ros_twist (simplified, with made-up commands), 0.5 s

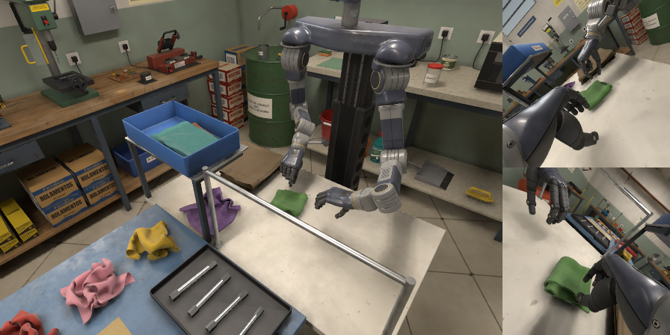R 371 28 74, 28 9 -96, 91 29 29, 12, tips 15 27 125, 15 66 125, 6 43 74, -10 40 66, -21 39 60. L 421 238 94, 1 -31 -95, -3 95 -31, 50, tips 15 -14 124, 21 -79 125, 4 -79 125, -13 -80 122, -28 -82 109. Base. Camera 1138 610 845, -55 -59 -58, -71 70 -5

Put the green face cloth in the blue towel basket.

right_twist: {linear: {x: 0.011, y: -0.118, z: 0.075}, angular: {x: -0.06, y: 0.17, z: -0.02}}
right_gripper: {position: 0.012}
right_thumb: {thumb_x: 0.000, thumb_y: 0.000, thumb_z: 0.000}
right_index: {index_x: 0.000, index_y: 0.000, index_z: 0.000}
right_middle: {middle_x: 0.000, middle_y: 0.000, middle_z: 0.000}
right_ring: {ring_x: 0.000, ring_y: 0.000, ring_z: 0.000}
right_little: {little_x: 0.000, little_y: 0.000, little_z: 0.000}
left_twist: {linear: {x: 0.000, y: 0.000, z: 0.000}, angular: {x: 0.00, y: 0.00, z: 0.00}}
left_gripper: {position: 0.050}
left_thumb: {thumb_x: 0.000, thumb_y: 0.000, thumb_z: 0.000}
left_index: {index_x: 0.000, index_y: 0.000, index_z: 0.000}
left_middle: {middle_x: 0.000, middle_y: 0.000, middle_z: 0.000}
left_ring: {ring_x: 0.000, ring_y: 0.000, ring_z: 0.000}
left_little: {little_x: 0.000, little_y: 0.000, little_z: 0.000}
cmd_vel: {linear: {x: 0.000, y: 0.000}, angular: {z: 0.000}}
